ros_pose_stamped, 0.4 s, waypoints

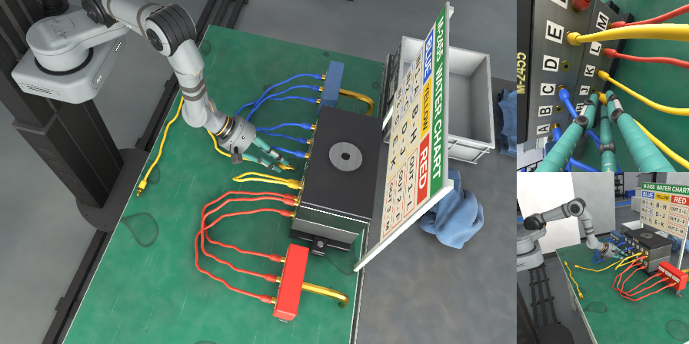R 704 -61 84, 82 0 -57, -30 -86 -42, 21. Base. Camera 717 -647 1081, -6 48 -88, 97 23 6
pose: {position: {x: 0.7037, y: -0.0607, z: 0.0840}, orientation: {x: -0.856, y: 0.236, z: -0.445, w: 0.120}}
gripper: {position: 0.0206}
base: {forward: 0.0000, left: 0.0000, turn_left: 0.000}

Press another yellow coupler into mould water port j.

pose: {position: {x: 0.7155, y: -0.0470, z: 0.0738}, orientation: {x: -0.855, y: 0.237, z: -0.445, w: 0.119}}
gripper: {position: 0.0103}
